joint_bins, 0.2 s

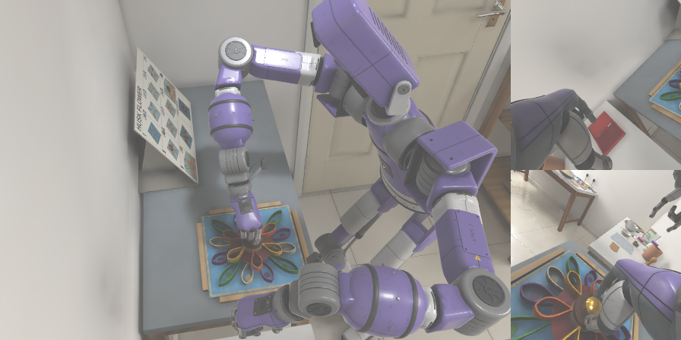R joints 134 35 -125 110 -73 25 158, 449 -16 68, 1 0 -100, 14 99 0, 16, tips 14 25 124, 15 68 125, 7 43 64, -10 43 56. L joints 118 64 -76 94 90 -66 0, 578 283 221, 1 0 -100, -87 50 0, 41, tips 15 -8 124, 15 -85 125, 6 -43 74, -10 -41 66. Torso joints 389. Base. Camera 742 635 1106, -29 -61 -74, -90 43 -1

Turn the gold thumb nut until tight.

104 130 159 108 163 169 50 46 128 127 128 128 129 128 128 128 128 128 128 128 128 128 128 128 128 128 128 108 128 128 128 128 128 128 128 128 128 128 128 128 128 128 128 128
